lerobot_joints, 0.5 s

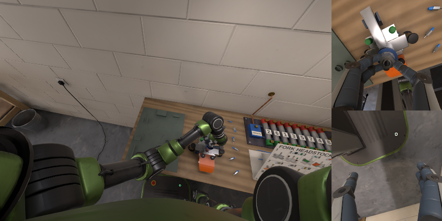R joints 21 -15 32 -3 -51 -1, 32 -206 538, 8 -3 -100, 95 -29 9, 126, tips 0 -75 146, 12 74 147, -12 74 147. L joints -53 23 81 38 -91 111, 356 -251 971, 0 0 -100, -60 -80 0, 20, tips 0 21 144, 12 -18 146, -12 -13 145. Torso joints 735. Base. Camera 100 5 1727, 53 4 -84, 8 -100 0
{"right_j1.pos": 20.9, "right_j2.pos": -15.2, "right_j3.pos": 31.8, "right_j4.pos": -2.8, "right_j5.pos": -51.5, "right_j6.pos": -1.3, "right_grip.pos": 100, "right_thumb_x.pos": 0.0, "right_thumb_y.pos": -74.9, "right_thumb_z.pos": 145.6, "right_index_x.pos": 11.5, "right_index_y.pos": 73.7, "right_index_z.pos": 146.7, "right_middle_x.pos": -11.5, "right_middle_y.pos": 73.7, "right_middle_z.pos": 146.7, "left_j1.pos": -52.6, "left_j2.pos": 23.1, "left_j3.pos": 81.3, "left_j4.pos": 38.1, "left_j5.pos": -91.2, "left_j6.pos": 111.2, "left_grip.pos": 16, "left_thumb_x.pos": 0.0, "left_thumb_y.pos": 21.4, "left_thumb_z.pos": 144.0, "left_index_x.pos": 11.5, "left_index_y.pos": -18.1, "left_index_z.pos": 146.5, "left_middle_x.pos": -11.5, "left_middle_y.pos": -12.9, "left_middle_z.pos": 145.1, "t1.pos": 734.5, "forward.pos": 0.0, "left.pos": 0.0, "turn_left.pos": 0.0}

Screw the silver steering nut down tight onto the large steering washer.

{"right_j1.pos": 20.8, "right_j2.pos": -15.1, "right_j3.pos": 31.7, "right_j4.pos": -2.8, "right_j5.pos": -51.5, "right_j6.pos": -1.3, "right_grip.pos": 100, "right_thumb_x.pos": 0.0, "right_thumb_y.pos": -74.8, "right_thumb_z.pos": 145.6, "right_index_x.pos": 11.5, "right_index_y.pos": 73.6, "right_index_z.pos": 146.8, "right_middle_x.pos": -11.5, "right_middle_y.pos": 73.6, "right_middle_z.pos": 146.8, "left_j1.pos": -52.3, "left_j2.pos": 26.2, "left_j3.pos": 76.6, "left_j4.pos": 40.3, "left_j5.pos": -98.9, "left_j6.pos": 99.5, "left_grip.pos": 4, "left_thumb_x.pos": 0.0, "left_thumb_y.pos": 2.3, "left_thumb_z.pos": 136.5, "left_index_x.pos": 11.5, "left_index_y.pos": 3.1, "left_index_z.pos": 137.9, "left_middle_x.pos": -11.5, "left_middle_y.pos": -2.4, "left_middle_z.pos": 140.4, "t1.pos": 734.5, "forward.pos": 0.1, "left.pos": -0.1, "turn_left.pos": 0.0}
